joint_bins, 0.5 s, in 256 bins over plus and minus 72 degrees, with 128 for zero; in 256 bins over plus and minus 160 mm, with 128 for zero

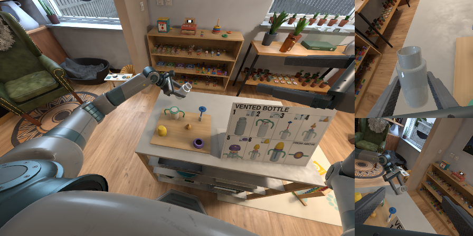R joints 47 37 5 143 -99 91 3, 511 -181 434, 62 71 -32, 78 -56 27, 128. L joints 52 39 -50 97 -115 59 -28, 750 148 118, 50 -53 -68, -86 -42 -30, 59. Torso joints 683. Base. Camera 129 19 622, 61 16 -78, 25 -97 0

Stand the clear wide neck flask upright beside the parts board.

128 128 128 128 128 128 128 255 109 135 148 118 178 113 92 97 128 128 128 128
